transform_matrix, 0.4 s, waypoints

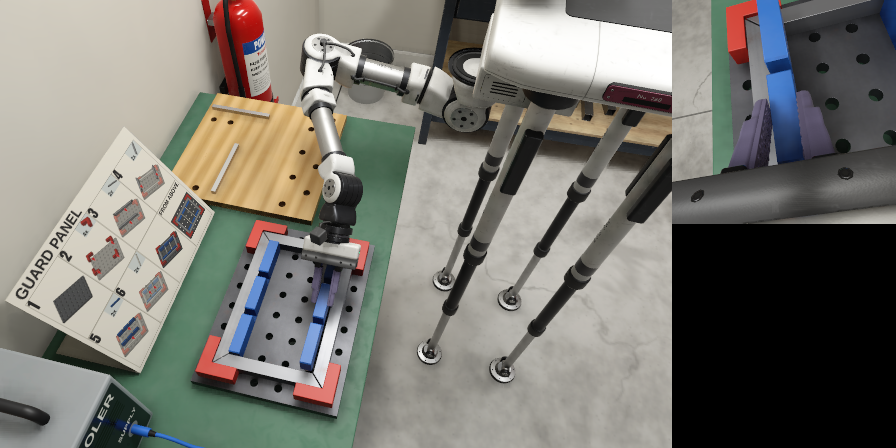R 435 522 94, -5 78 -63, 100 6 0, 23. Base. Camera 280 952 999, 16 -55 -82, -96 -29 0
matrix: -0.036 0.998 -0.049 0.435 0.627 0.061 0.777 0.522 0.778 -0.002 -0.628 0.094; gripper: 0.023
base: 0.000 0.000 0.000

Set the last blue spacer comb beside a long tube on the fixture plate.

matrix: -0.038 0.998 -0.040 0.435 0.629 0.055 0.776 0.521 0.777 0.004 -0.630 0.088; gripper: 0.000
base: 0.000 0.000 -0.001
